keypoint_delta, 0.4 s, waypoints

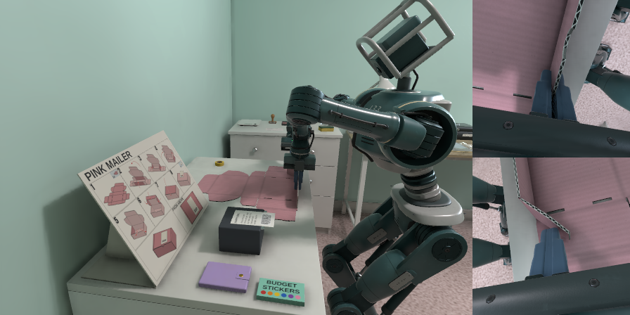R 244 432 1252, -13 74 -66, -98 0 20, 0. L 226 445 1038, -1 100 0, 98 1 -19, 3. Base. Camera 483, 0 30 95, 100 1 0

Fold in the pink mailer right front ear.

R471500463504500499495500501 L501505499499500500508500498
